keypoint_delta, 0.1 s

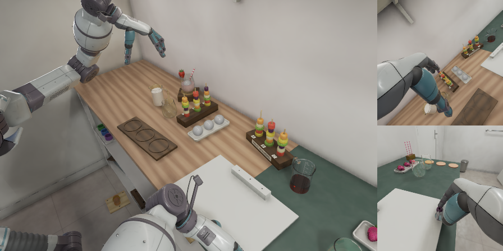R 50 725 368, 38 88 27, 58 0 -81, 3, tips 21 41 152, 24 76 154, 9 54 86. L -214 358 955, 0 100 0, -95 0 -32, 119, tips 21 14 152, 30 -130 154, 6 -130 154. Base. Camera 756, -7 60 80, 99 11 0

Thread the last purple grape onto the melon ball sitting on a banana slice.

R501489503502500496497500503t503523492i504478491m500500497 B500500500
